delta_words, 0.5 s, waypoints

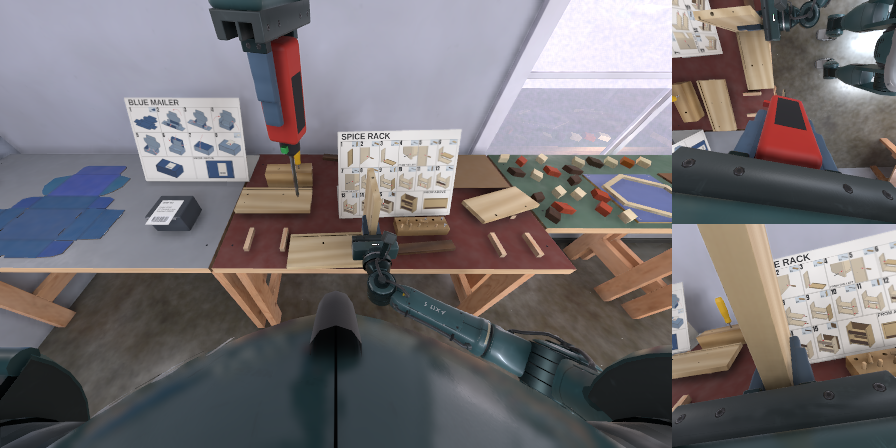R 95 471 427, -3 3 100, 100 -2 3, 16. L -67 115 298, -1 100 1, -28 0 -96, 42. Base. Head 0 49. Camera 1403, 0 75 66, 100 0 0

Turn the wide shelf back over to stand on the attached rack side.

R down 9 tipaway 0 close 15 L up 1 near 1 close 10 B501500500 E500500
